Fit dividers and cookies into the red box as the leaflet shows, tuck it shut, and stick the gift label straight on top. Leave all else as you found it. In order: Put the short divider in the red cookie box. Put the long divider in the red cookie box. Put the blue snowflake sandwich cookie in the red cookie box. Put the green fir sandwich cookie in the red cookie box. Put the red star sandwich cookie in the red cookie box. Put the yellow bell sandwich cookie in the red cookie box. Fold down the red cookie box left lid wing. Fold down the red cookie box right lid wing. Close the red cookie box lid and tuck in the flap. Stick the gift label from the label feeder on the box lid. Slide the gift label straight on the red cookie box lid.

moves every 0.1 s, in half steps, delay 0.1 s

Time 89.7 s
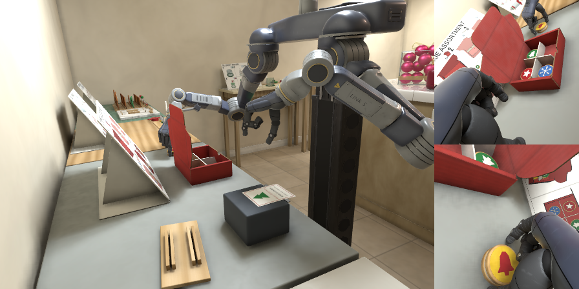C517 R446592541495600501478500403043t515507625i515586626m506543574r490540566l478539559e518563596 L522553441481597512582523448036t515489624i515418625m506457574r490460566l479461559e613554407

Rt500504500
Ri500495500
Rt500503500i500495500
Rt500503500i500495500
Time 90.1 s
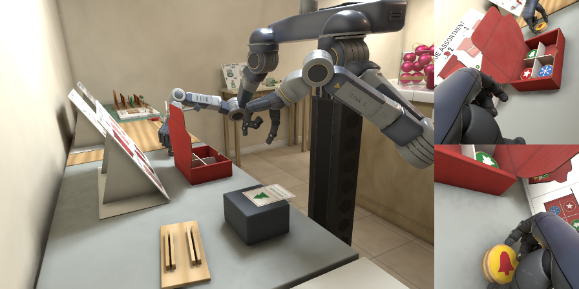C517 R446592541495600501478500403037t515510625i515581626m506543574r490540566l478539559e518563596 L522553441481597512582523448036t515489624i515418625m506457574r490460566l479461559e613554407

Rt500504500i500495500
Rt500499500i500499500
Rt500505500i500495500m500500499r500500499l501500500
Rt501510499i501490499m500500497r500500497l501500498
Rt501514499i501487498
Rm500500497r500500497l501500497
Rt501515498i501486497m500500497r500500497
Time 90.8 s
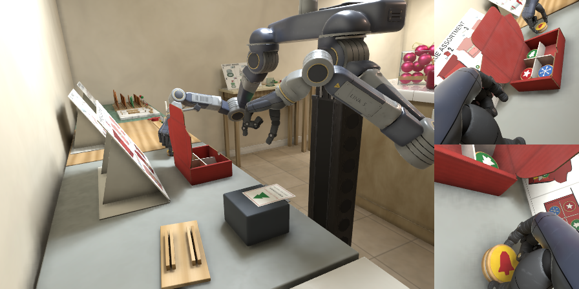C517 R446592541495600501478500403033t515513624i515577626m506544572r490540563l479539558e518563596 L522553441481597512582523448036t515489624i515418625m506457574r490460566l479461559e613554407

R502490500i501486498m500500497l501501498
R504478499m500500497r500500497l500500498
R513460492m500500497l500500498e491486511
R526446484
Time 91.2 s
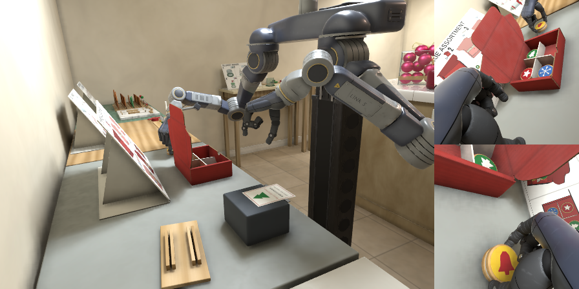C517 R446590540495600501478500403032t515513624i515577625m506544568r490540561l479540555e518562596 L522553441481597512582523448036t515489624i515418625m506457574r490460566l479461559e613554407

R543436474t500513499m500500497r500501497l500501498
R556432466
R563432461
R565434459m500501498r500501499l500501499
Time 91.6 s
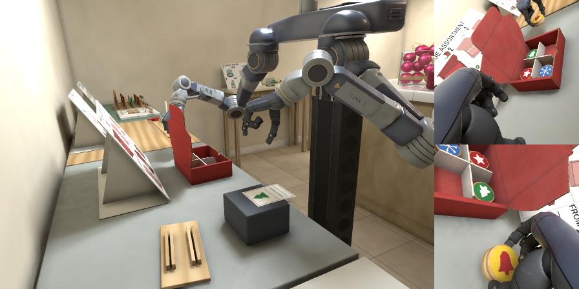C517 R456575534494600501477500403032t515513625i515576626m506544565r490541557l479540552e517560598 L522553441481597512582523448036t515489624i515418625m506457574r490460566l479461559e613554407

R564450453e484490500
R560472448
R557502440t501514498r499501499l500501499
R554526434
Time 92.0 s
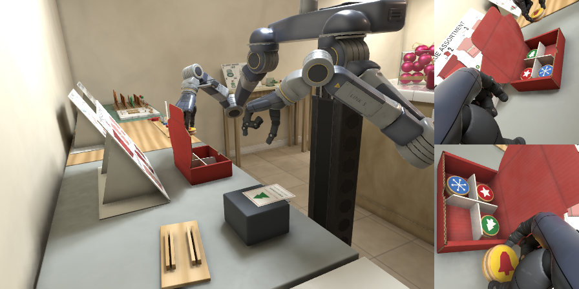C517 R469567523494600502478500403033t515513625i515576626m506545563r490542557l478541552e514561596 L522553441481597512582523448036t515489624i515418625m506457574r490460566l479461559e613554407

R550538433
R546540437
R534532453e509518479
R522520471e505508489
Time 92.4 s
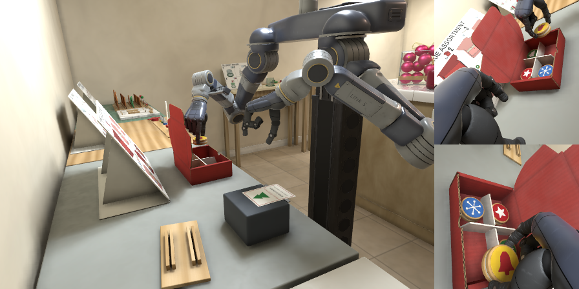C517 R480575509495600501478500403033t515513624i515577626m506545563r490542556l478542551e517567589 L522553441481597512582523448036t515489624i515418625m506457574r490460566l479461559e613554407

R510508487e503504494
hold
hold
hold
